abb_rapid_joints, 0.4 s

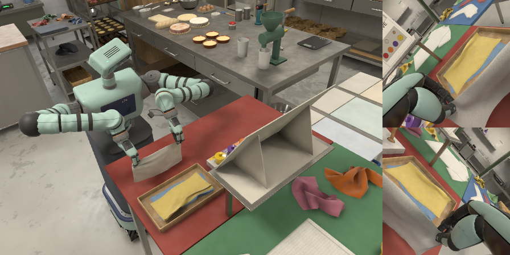R joints 129 65 -98 121 -125 82 -116, 512 -110 983, -4 0 -100, 100 -1 -4, 0, tips 13 34 104, 18 45 105, 3 46 104. L joints 92 55 -50 119 108 -125 120, 513 105 983, -4 1 -100, -100 1 4, 0, tips 14 -37 102, 18 -48 104, 3 -44 104. Torso joints 153. Base. Camera 1368 -371 1828, -66 43 -62, 59 80 -7
T_ROB_R: MoveAbsJ [129.4,65.4,-97.9,121.0,-125.2,82.4,-116.2], vmax, fine, tool0;
T_ROB_R: g_MoveTo 0.0;
T_ROB_R: Set_thumb [12.8,34.2,103.7];
T_ROB_R: Set_index [18.2,44.9,105.0];
T_ROB_R: Set_middle [3.1,46.4,104.4];
T_ROB_L: MoveAbsJ [91.8,55.3,-50.5,119.3,108.3,-125.0,120.3], vmax, fine, tool0;
T_ROB_L: g_MoveTo 0.0;
T_ROB_L: Set_thumb [13.8,-36.6,102.3];
T_ROB_L: Set_index [17.5,-48.3,104.5];
T_ROB_L: Set_middle [3.3,-44.5,104.4];
Set_torso [153.3];
Set_base [0.0,0.0,0.0];

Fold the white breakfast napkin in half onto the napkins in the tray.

T_ROB_R: MoveAbsJ [126.1,62.1,-98.6,112.7,-124.0,79.3,-120.2], vmax, fine, tool0;
T_ROB_R: Set_thumb [13.6,42.1,100.7];
T_ROB_R: Set_index [17.5,39.3,102.9];
T_ROB_R: Set_middle [3.2,44.4,103.5];
T_ROB_L: MoveAbsJ [87.4,51.1,-47.4,111.5,102.8,-123.5,111.7], vmax, fine, tool0;
T_ROB_L: Set_thumb [14.1,-41.1,100.5];
T_ROB_L: Set_index [17.1,-44.3,102.6];
T_ROB_L: Set_middle [3.4,-43.0,103.7];
Set_base [0.0,-0.1,0.0];
